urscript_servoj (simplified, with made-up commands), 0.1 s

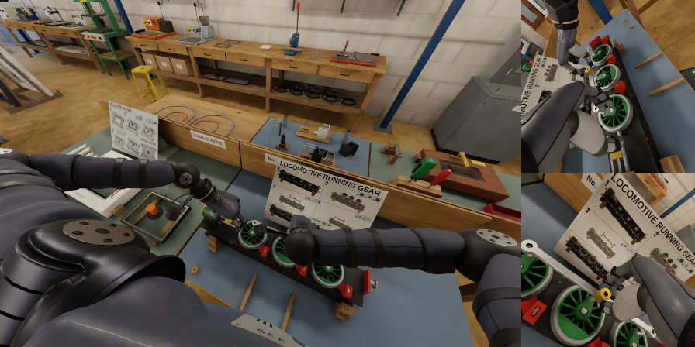R joints 72 11 -109 118 28 -91 108, 382 43 193, 0 0 -100, 99 12 0, 12, tips 15 32 124, 24 60 126, 6 58 125, -11 43 56, -22 42 51. L joints 31 87 -61 131 97 -42 -49, 311 248 227, 0 0 -100, -18 98 0, 51, tips 15 -14 124, 24 -80 125, 7 -80 125, -10 -40 66, -21 -39 60. Torso joints 901. Base. Camera 121 36 771, 60 30 -74, 45 -89 0
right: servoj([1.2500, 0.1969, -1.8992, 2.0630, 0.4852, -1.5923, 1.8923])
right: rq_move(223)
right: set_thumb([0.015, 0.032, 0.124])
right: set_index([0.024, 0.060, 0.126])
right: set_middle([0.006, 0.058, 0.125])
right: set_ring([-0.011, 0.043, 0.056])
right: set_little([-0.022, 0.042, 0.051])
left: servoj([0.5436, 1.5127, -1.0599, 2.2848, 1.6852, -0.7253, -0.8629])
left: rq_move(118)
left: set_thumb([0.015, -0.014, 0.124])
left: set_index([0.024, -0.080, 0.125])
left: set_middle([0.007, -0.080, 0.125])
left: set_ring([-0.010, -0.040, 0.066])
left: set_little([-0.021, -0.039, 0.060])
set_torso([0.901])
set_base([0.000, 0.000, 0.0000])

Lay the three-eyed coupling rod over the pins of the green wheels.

right: servoj([1.2284, 0.2037, -1.9050, 2.0534, 0.4572, -1.5807, 1.9136])
right: rq_move(255)
right: set_thumb([0.017, 0.048, 0.119])
right: set_index([0.022, 0.048, 0.122])
right: set_middle([0.006, 0.054, 0.123])
right: set_ring([-0.011, 0.043, 0.055])
left: servoj([0.5435, 1.5127, -1.0601, 2.2853, 1.6844, -0.7249, -0.8623])
left: rq_move(119)
left: set_thumb([0.015, -0.013, 0.125])
left: set_middle([0.006, -0.081, 0.125])
left: set_ring([-0.010, -0.041, 0.066])
set_base([0.000, 0.000, -0.0002])
